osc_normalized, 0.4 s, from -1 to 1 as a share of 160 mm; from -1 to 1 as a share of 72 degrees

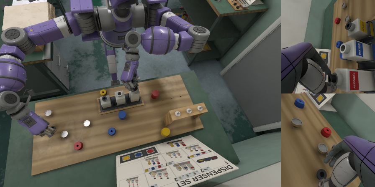R 537 -472 51, 0 0 -100, 87 50 0, 38, tips 15 21 125, 24 73 126, 7 73 126, -10 41 66. L 467 -21 168, 41 32 -85, -64 76 -2, 12, tips 15 -27 124, 15 -64 126, 6 -44 69, -10 -40 61. Base. Camera 769 -112 766, -39 17 -90, 26 96 7

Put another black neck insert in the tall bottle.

[0.000, 0.000, 0.000, 0.000, 0.000, 0.000, 0.22, 0.000, 0.000, 0.000, 0.000, 0.000, 0.000, 0.000, 0.000, 0.000, 0.000, 0.000, 0.000, -0.020, -0.015, -0.027, 0.103, -0.119, 0.000, 1.00, 0.000, 0.000, 0.000, 0.000, 0.000, 0.000, 0.000, 0.000, 0.000, 0.000, 0.000, 0.000, 0.000, 0.000, 0.000]
